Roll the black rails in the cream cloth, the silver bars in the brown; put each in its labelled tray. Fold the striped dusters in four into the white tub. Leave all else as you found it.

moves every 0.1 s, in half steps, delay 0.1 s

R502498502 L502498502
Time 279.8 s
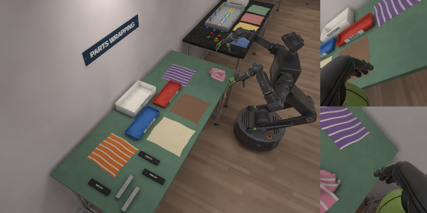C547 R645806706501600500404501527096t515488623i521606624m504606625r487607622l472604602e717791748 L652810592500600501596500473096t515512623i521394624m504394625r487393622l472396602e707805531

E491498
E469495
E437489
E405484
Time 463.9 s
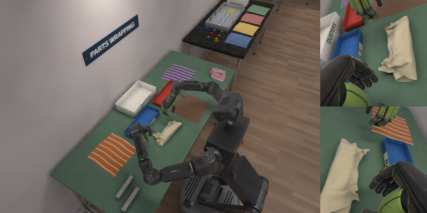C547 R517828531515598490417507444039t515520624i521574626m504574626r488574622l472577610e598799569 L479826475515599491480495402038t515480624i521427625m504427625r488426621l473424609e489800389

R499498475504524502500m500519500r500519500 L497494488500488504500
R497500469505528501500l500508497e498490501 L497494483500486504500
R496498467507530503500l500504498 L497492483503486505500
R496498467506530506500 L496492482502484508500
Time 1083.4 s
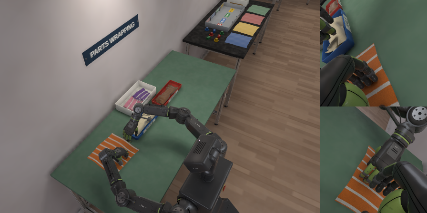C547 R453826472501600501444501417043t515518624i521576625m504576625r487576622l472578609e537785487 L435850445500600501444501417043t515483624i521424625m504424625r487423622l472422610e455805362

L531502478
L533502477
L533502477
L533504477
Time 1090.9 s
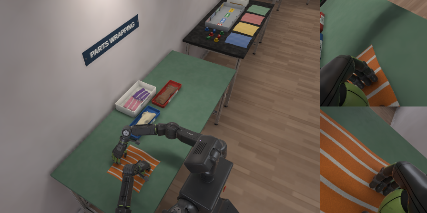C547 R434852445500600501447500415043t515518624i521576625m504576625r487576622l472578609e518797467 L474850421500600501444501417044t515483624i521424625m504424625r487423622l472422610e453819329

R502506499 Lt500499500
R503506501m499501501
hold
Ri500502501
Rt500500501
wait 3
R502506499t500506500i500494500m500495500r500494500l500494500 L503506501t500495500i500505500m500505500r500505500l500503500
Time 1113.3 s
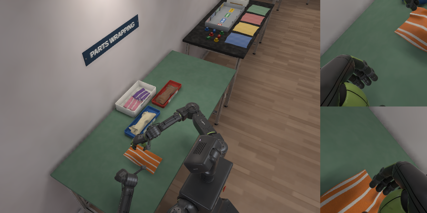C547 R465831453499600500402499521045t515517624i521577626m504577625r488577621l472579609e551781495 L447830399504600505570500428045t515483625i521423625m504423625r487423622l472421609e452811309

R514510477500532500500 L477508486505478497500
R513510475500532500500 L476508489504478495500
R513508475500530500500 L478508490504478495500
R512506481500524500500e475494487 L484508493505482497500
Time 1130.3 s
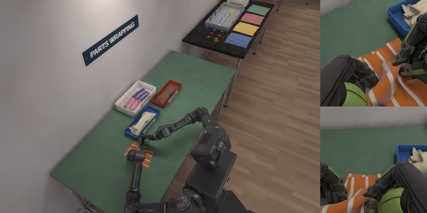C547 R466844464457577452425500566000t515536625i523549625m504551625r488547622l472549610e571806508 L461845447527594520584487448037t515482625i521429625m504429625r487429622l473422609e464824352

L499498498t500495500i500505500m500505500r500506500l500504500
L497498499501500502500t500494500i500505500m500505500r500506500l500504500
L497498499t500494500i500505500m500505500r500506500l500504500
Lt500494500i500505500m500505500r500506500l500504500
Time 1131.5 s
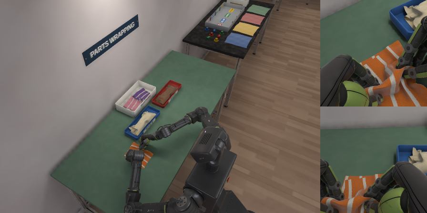C547 R466844464457577452425500566000t515536625i523549625m504551625r488547622l472549610e571806508 L459845448526594520584488447001t515463625i521446626m504447626r487450622l472440610e464824352

Lt500493499i499505499m500502499l501509500
Lt500486496i499508498m501503498l501508500
Lt501479492i498513495m501506496
Lt502476490i498514494
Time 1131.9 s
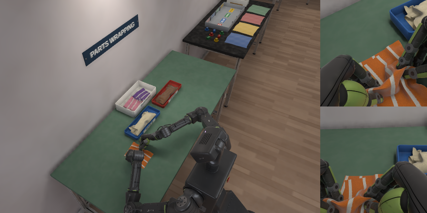C547 R466844464457577452425500566000t515536625i523549625m504551625r488547622l472549610e571806508 L459845448526594520584488447000t515463626i522447626m504448627r487453622l472449610e464824352

Lt502477491
hold
hold
hold
R501490497502498499500 L501488497501500502500
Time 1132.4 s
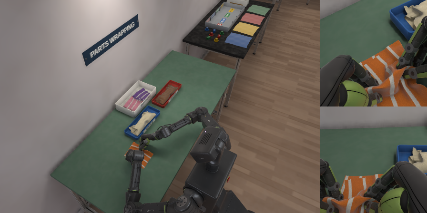C547 R466844464457577452425500566000t515536625i523549625m504551625r488547622l472549610e571806508 L459845448526594520584488447000t514462625i520447626m504448626r487453622l473451610e464824352

R502482496503494498500e493478504 L499478498504500502500
R504474495507492496500 L499468498505500504500
R504468495507490493500 L499462498505500504500
R504464495507488493500 L499458498505500504500
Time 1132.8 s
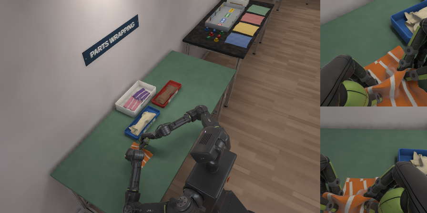C547 R466840463461579453422500563000t515536625i523549625m504551625r488547622l472549610e571802509 L458840448524594523584491447000t514462625i520447626m504448626r487453622l473451610e463823352

R502464496507490496500 L499458498505502504500
R502462496508492497500 L501458497505502504500
R502460496508492497500 L501460497505502504500
R502460496507492496500 L501460497505502504500
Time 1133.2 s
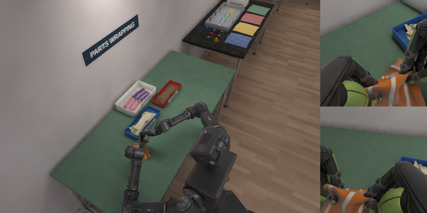C547 R467832463467583455418499557000t515536625i523549625m504551625r488547622l472549610e569796510 L458832448521594526584496446000t514462625i520447626m504448626r487453622l473451610e462820352

R502460496505494497500 L501460497505504504500
R502460496506494499500 L502460499505504504500
R501460497507494500500e494472501 L500458500505502504500e492478503
R501460497507494500500 L500458500505502504500
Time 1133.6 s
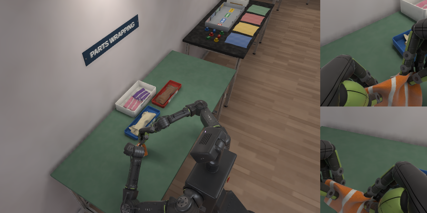C547 R467824463471586457415498553000t515536625i523549625m504551625r488547622l472549610e568791510 L458823448519594529583501444000t514462625i520447626m504448626r487453622l473451610e460817353

R501460497506496501500 L499460498505502504500
R499460498506496501500 L499460498505502504500
R499460498506496501500 L500460500505502504500
R499468498506498501500 L500468500
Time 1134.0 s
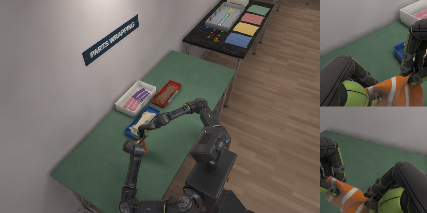C547 R467816463472587460413495550000t515536625i523549625m504551625r488547622l472549610e567786510 L457815448516593532582505443000t514462625i520447626m504448626r487453622l473451610e459813354

R499478498504498502500 L499478498503500501500
R500488500 L499488498
R502494499 L501494497501500502500
hold
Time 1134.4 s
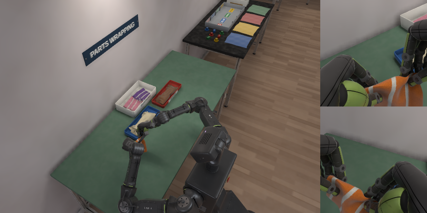C547 R466812463471588462413493549000t515536625i523549625m504551625r488547622l472549610e566784510 L457811448516593533582507443000t514462625i520447626m504448626r487453622l473451610e458811355

hold
hold
hold
hold
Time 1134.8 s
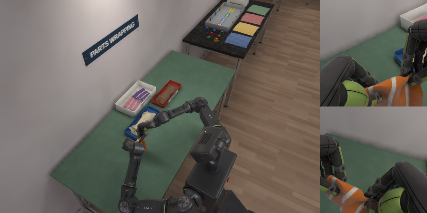C547 R466812463471588462413493549000t515536625i523549625m504551625r488547622l472549610e566784510 L457811448515593533582507443000t514462625i520447626m504448626r487453622l473451610e458811354

hold
hold
hold
L502498499
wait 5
R502494499 L501496497
R500488500503500501500
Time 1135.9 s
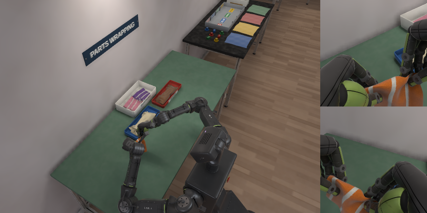C547 R466812463471588462413493549000t515536625i523549625m504551625r488547622l472549610e566784510 L457811448515593533582507443000t514462625i520447626m504448626r487453622l473451610e458811355

R500482500 L499494498501500502500
R500480500501498502500 L496492498502500503500
R501480502502498503500 L498492497
R501480502 L499492498502500503500
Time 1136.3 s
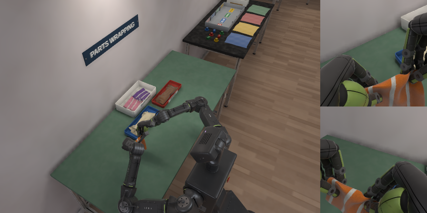C547 R466809464471588462413491548000t515536625i523549625m504551625r488547622l472549610e566782510 L456810448514593534582509443000t514462625i520447626m504448626r487453622l473451610e458811354

R503484501 L499494498
R500488500501500502500 L499496498
R500492500
hold
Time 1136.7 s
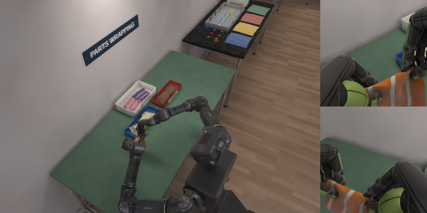C547 R466806464470588463413490548000t515536625i523550626m504551625r488547622l472549610e566781510 L456809448513593535582510443000t514462625i520447626m504448626r487453622l473451610e458810354

L501498497
hold
hold
hold
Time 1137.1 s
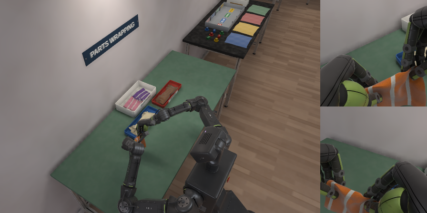C547 R466806464470588463413490548000t515536625i523550626m504551625r488547622l472549610e566781510 L456809448513593535582510443000t514462625i520447626m504448626r487453622l473451610e458810354

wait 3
B500499500
B501494500
B504486500
B506476500
B508468500
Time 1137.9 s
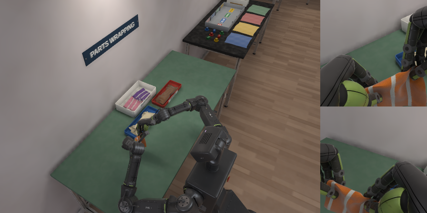C547 R466806466470588464413490548000t515536625i523550626m504551625r488547622l472549610e567781513 L456809450513593535582510443000t514462625i520447626m504448626r487453622l473451610e459810357

B510460499
B511454499
B512448500
B514443500
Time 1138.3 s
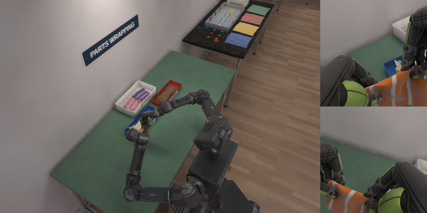C547 R472806484470588463413490548000t515536625i523550626m504551625r488547622l472549610e573781529 L462809468513593535581510443000t514462625i520447626m504448626r487453622l473451610e464810374

B515440500
B515438499
B516437499
B516438500
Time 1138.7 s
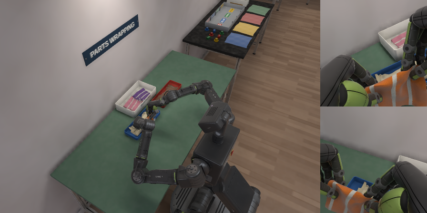C547 R481806509470588463413490548000t515536625i523550626m504551625r488547622l472549610e581781555 L471809494513593535581510443000t514462625i520447626m504448626r487453622l473451610e473810399

B515440500
B514443499
B513447499
B511452500
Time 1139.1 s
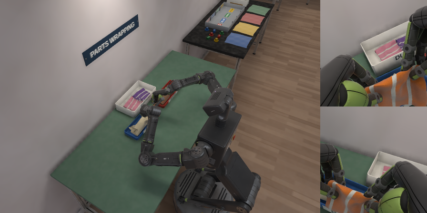C547 R490806536469588463413490548000t515536625i523550626m504551625r488547622l472549610e590781581 L480809520513593534581510443000t514462625i520447626m504448626r487453622l473451610e481810426

B510459500
B508466500
B506474500
B504483500
